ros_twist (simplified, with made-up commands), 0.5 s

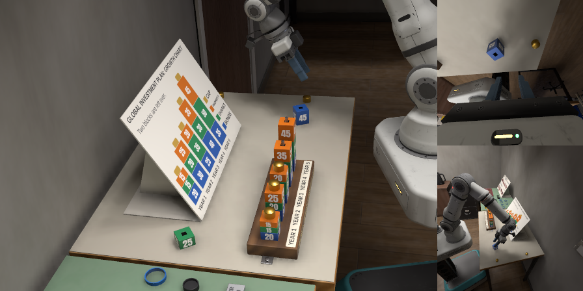R 309 -293 135, -48 17 -86, -32 -95 -1, 36. Base. Camera 594 1162 861, -2 -84 -54, -99 8 -8

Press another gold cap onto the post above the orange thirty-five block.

twist: {linear: {x: -0.041, y: -0.129, z: -0.120}, angular: {x: 0.00, y: 0.00, z: 0.00}}
gripper: {position: 0.036}
cmd_vel: {linear: {x: 0.000, y: 0.000}, angular: {z: 0.000}}
